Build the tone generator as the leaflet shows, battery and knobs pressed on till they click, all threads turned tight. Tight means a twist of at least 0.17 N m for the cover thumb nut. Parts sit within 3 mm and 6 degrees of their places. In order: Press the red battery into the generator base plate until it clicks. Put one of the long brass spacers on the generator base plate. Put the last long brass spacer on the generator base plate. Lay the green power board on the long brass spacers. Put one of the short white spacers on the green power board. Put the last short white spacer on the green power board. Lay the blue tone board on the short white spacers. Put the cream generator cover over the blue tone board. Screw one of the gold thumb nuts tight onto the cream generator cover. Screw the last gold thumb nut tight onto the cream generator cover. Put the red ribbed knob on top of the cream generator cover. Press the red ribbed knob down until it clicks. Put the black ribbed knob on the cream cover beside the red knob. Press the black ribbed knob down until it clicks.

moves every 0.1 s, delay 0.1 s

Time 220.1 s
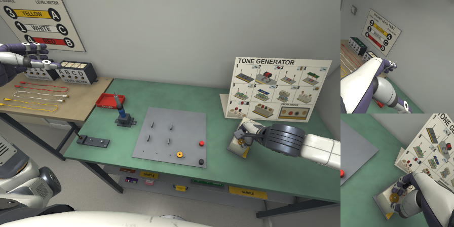C550 R571630325500600500515500599021t512528624i525563625m506565624r490543556l478542550e634566252 L414550346567533566568506427096t515512623i521394624m504394625r487393622l472396602e398618278

R500498500t502493500i499508500l500499503
Rt502497501i499505501m500503501r500498506l501498505
Rl500499503
Rr500500504
Rm501500500r500500502l500500502
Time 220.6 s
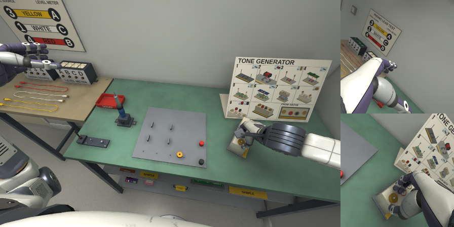C550 R571630325500600500516500599035t515522625i524572626m506571625r490541562l478539556e634565252 L414550346567533566568506427096t515512623i521394624m504394625r487393622l472396602e398618278

Rt500501500i500499500r500500502
Rr500500502l501500502
R500500500500495500500
R500500500500485500500l500500502
R500500500500476500500l500500501
R500500499500469500500
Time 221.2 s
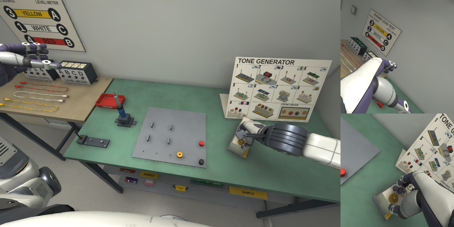C550 R571630324501600500507500600033t515523625i524571626m507571625r490541566l479539559e635565250 L414550346567533566568506427096t515512623i521394624m504394625r487393622l472396602e398618278

R500500499500465501500e504487486
R500500500500463501500
R500499501500471500500
R500499501501485500500
hold
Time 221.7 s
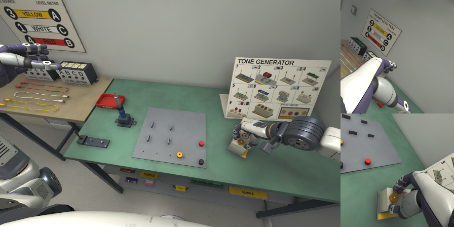C550 R571630324500600500452500588033t515523625i524571626m507571625r490541566l478539559e636560245 L414550346567533566568506427096t515512623i521394624m504394625r487393622l472396602e398618278

hold
hold
R501501500t500506500i500494500m500495500
R501502500
Rt500506500i500494500m500495500
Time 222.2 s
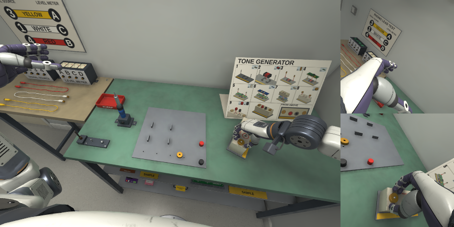C550 R571630325500600500449500586027t515526625i524567626m507569625r490541566l478539559e637560244 L414550346567533566568506427096t515512623i521394624m504394625r487393622l472396602e398618278

Rt500506500i500494500m500495500
Ri500494500m500495500
Rt500500499i499499500m500494500
Rt500503499i499497499m500499500
Rt501514497i499492498m499496498r500500499l501500499
Rt502523493i498487496m499492496r500500497l501500497
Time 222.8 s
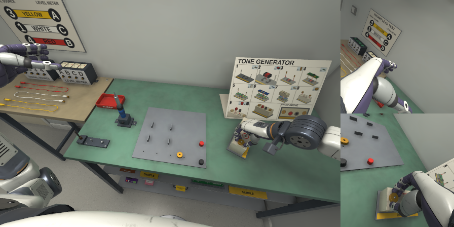C550 R571630324500600500449500586019t515528625i524563626m507562626r490541566l478539559e637560244 L414551346567533566568506427096t515512623i521394624m504394625r487393622l472396602e398618278

hold
R500502500r500500497l501500497
R500503500500501500500i498487496r500500497
R500503500500506500500t503522493m500491496l500500498
R500503500499511500500t504524492i498486495m500490496r500500497l500500498
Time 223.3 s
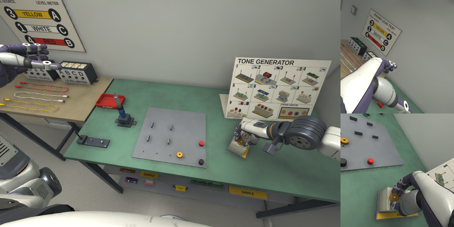C550 R571630325500600501449499586016t514531625i524562626m506562625r490541562l479539555e637560244 L414550346567533566568506427096t515512623i521394624m504394625r487393622l472396602e398618278

R500503500499514500500t505527490i497485495m499489495l500500498
R500503500500515500500t506528490i497484495m499488495r500501497l500501498
R501503500500515500500l500501498
R500503500500514500500t508528489m500489495
R500503500500509500500i496485494r500501499l500501499
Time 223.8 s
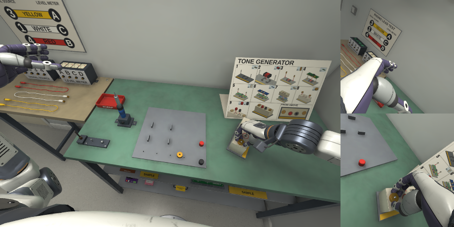C550 R571630325500600501470499595014t511532624i526561626m506561625r490541558l479540552e636562245 L414550346567533566568506427096t515512623i521394624m504394625r487393622l472396602e398618278

hold
Rt511527490r499501499l500501499
hold
R500502500499501500500t512527490r500501499
hold
hold
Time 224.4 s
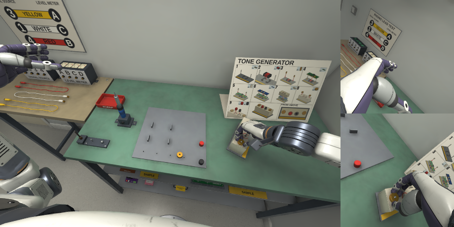C550 R571630324500600501478499597014t510532624i526561626m506561625r490542556l478542551e636562245 L414550346567533566568506427096t515512623i521394624m504394625r487393622l472396602e398618278

R500502500500506500500t513532486i495482493m499486493
R500503500500512500500t514533485
R500502500499515500500t514534485i495481492
R500502500499514500500t516533485
R500502501499509499500i494481492
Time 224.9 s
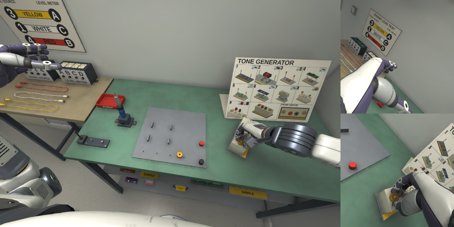C550 R571630324500600501490499600013t509533624i527560626m506561625r490543556l478542551e636564247 L414550346567533566568507427096t515512623i521394624m504394625r487393622l472396602e398618278

hold
R500502500500502500500t518533485i493481492m500486493
hold
hold
Rt518534484
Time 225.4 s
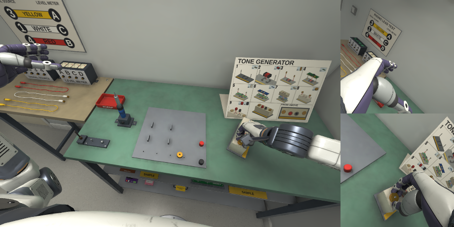C550 R571630324500600501498499600014t510532624i525561626m506561625r490543556l478542551e635565248 L414550346567533566568506427096t515512623i521394624m504394625r487393622l472396602e398618278

R501503500499504500500e499498505
R501503500499509500500
R501502500499514499500
R501503500500516499500
R501503500500513500500
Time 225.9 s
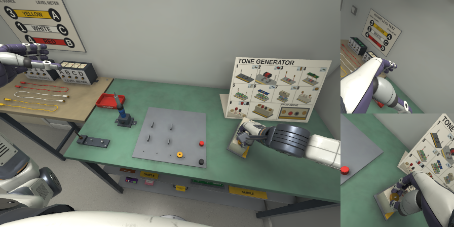C550 R571630324500600500508500600015t515531625i524561626m507562625r490543556l478542551e635564250 L414550346567533566568506427096t515512623i521394624m504394625r487393622l472396602e398618278

R502502500
Rt507533485i496482492m499483492
R501502498499501500500t492516492i499489495m499489495
Ri500488495
Rt492514493
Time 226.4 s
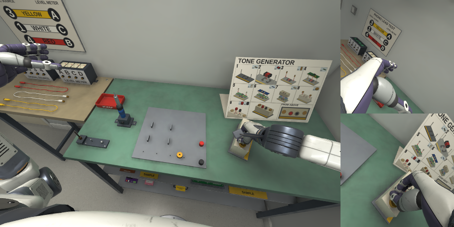C550 R571631324500600500519500598000t528550618i521554623m506552621r490543556l478542551e634566252 L414550346567533566568506427096t515512623i521394624m504394625r487393622l472396602e398618278

Rt492515493i498486495m499493498
R499498499t493511495i497489496m500496499r499500501l500500501
R499493499t492496501i499499499m500506501r500498503
R499486499t489478505i501511500m501517503r500498505l501498505
R500481499t489473505i501516500m500520503r500498508l501497507
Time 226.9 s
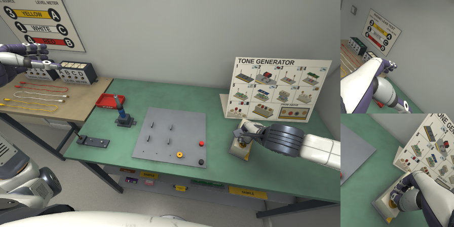C550 R571630324500600500519500598000t526549619i523556625m506552622r490542557l478542551e634565252 L414550346567533566568506427096t515512623i521394624m504394625r487393622l472396602e398618278

R500483500
Rm500506501r500500504l500500504
Rr500500502l500500502
hold
Rt500499500
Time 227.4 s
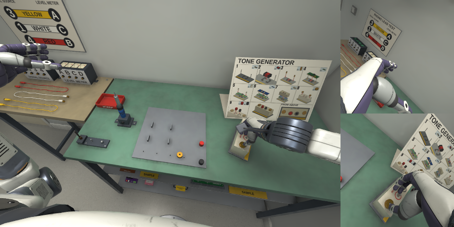C550 R571623324500600500519500598035t515522624i524572625m506572625r490540566l478539559e634563252 L414550346567533566568506427096t515512623i521394624m504394625r487393622l472396602e398618278

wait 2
R500503495
R501506490
R501507491
R501506496
R500508500
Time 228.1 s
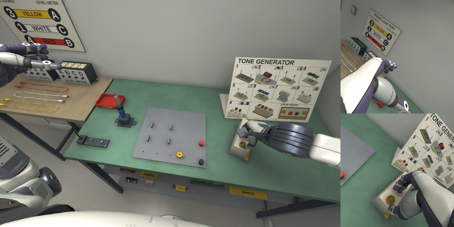C550 R571625321500600500519500598036t515521624i524572625m506572625r490540566l478539560e635564250 L414550346567533566568506427096t515512623i521394624m504394625r487393622l472396602e398618278

R500510501
R499511500
R500508500
R500504500
hold
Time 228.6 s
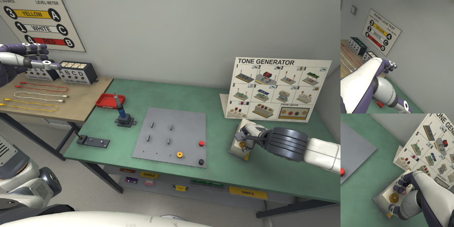C550 R571630321500600500519500598036t515521624i524572625m506572625r490540566l478539560e634566250 L414550346567533566568506427096t515512623i521394624m504394625r487393622l472396602e398618278

hold
Ri500501500
R500499500500499500500t501507499i500498500m500496499r500500499l501500499
R500499500500491500500t500501500m500498500r500500501l501500500
R500499500500480500500t501509499i500496500m500496499r500500499l500500499
R500500499500471500500t500498500i500500501m500501500r500500501l500500501
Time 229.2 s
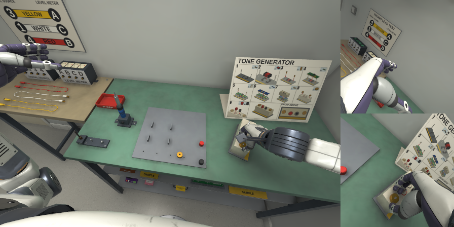C550 R571630321500600500511500599031t515525624i524571625m506570625r490540566l479539559e635565249 L414550346567533566568506427096t515512623i521394624m504394625r487393622l472396602e398618278

R501500499500465500500
R501500500500463500500t499495501i500501500e504486487
R501500501500464501500t500498501
R500499502500476501500
Rr500500499
